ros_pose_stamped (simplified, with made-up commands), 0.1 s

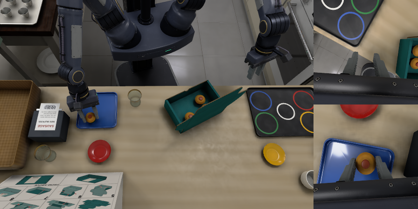R 459 -399 31, 40 0 -91, -1 -100 0, 42. L 531 290 153, 26 4 -97, 14 -99 0, 34. Base. Camera 834 -274 875, -37 17 -91, 32 94 5
right_pose: {position: {x: 0.4590, y: -0.3986, z: 0.0309}, orientation: {x: 0.978, y: -0.004, z: 0.207, w: 0.001}}
right_gripper: {position: 0.0418}
left_pose: {position: {x: 0.5305, y: 0.2896, z: 0.1531}, orientation: {x: -0.989, y: -0.067, z: -0.130, w: 0.011}}
left_gripper: {position: 0.0335}
base: {forward: 0.0000, left: 0.0000, turn_left: 0.000}

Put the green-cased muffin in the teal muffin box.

right_pose: {position: {x: 0.4567, y: -0.3966, z: 0.0530}, orientation: {x: 0.978, y: -0.004, z: 0.207, w: 0.001}}
right_gripper: {position: 0.0398}
left_pose: {position: {x: 0.5307, y: 0.2897, z: 0.1530}, orientation: {x: -0.989, y: -0.067, z: -0.130, w: 0.010}}
base: {forward: -0.0002, left: 0.0000, turn_left: 0.000}
